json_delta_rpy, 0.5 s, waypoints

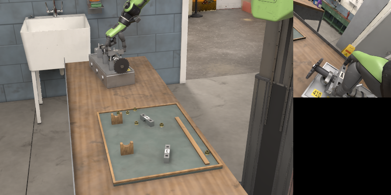R 349 -680 1032, -1 0 -100, 96 -28 -1, 52, tips 16 1 125, 15 90 126, 7 45 62, -10 43 56. Base. Camera 1262 731 1562, -56 -71 -43, -78 62 -1

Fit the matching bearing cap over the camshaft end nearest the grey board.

{"arm": {"position": {"x": 0.2, "y": 0.1, "z": -10.7}, "grip": 0.38, "thumb": {"thumb_x": 0.7, "thumb_y": 14.9, "thumb_z": 0.9}, "index": {"index_x": 0.7, "index_y": -14.1, "index_z": 0.1}, "middle": {"middle_x": 0.0, "middle_y": 0.0, "middle_z": -0.1}, "ring": {"ring_x": 0.0, "ring_y": 0.1, "ring_z": 0.0}}, "base": {"forward": 0.1, "left": 0.0, "turn_left": 0.0}}
